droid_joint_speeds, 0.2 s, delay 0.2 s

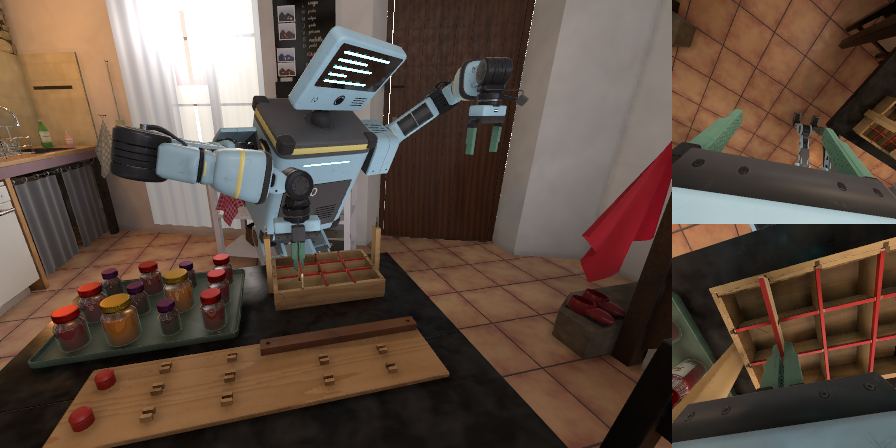R joints 141 51 -115 138 -92 76 -74, 363 -206 818, 2 -2 -100, 35 94 -1, 3. L joints 7 127 45 97 124 -97 32, 465 367 1079, 0 0 -100, 0 -100 0, 110. Torso joints 316. Base. Camera 1002 -505 1172, -79 51 -33, 55 84 -1

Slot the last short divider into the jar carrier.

[-0.14, -0.01, -0.07, -0.03, -0.19, -0.07, 0.02, 1.00, 0.00, 0.01, 0.00, 0.00, 0.00, 0.00, 0.00, 0.00, 0.000, 0.000, 0.000, 0.00]
